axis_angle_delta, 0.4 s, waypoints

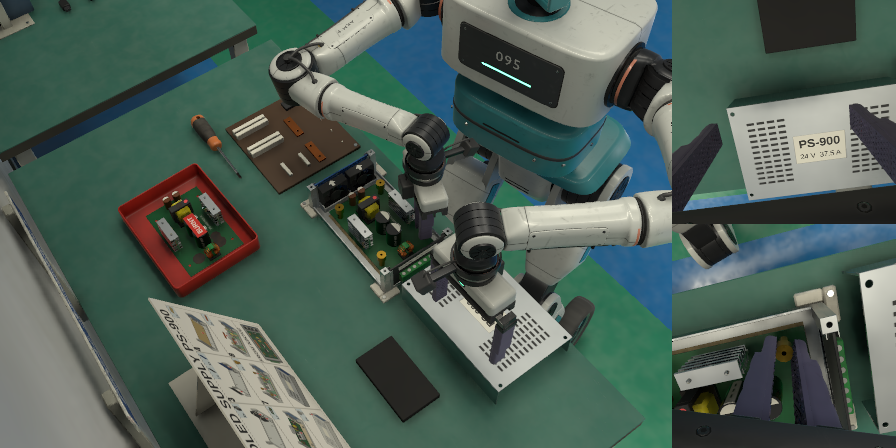R 348 -23 50, 1 0 -100, 60 80 0, 16. L 519 191 168, 0 0 -100, -25 -97 0, 128. Base. Camera 1035 475 1267, -40 -43 -81, -65 75 -8

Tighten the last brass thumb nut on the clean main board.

right position: 0.0 0.0 0.1; rotation: 0.00 0.00 -1.00 18.2; gripper: 3.1
left position: 0.0 0.0 0.0
base: 0.0 0.0 0.0
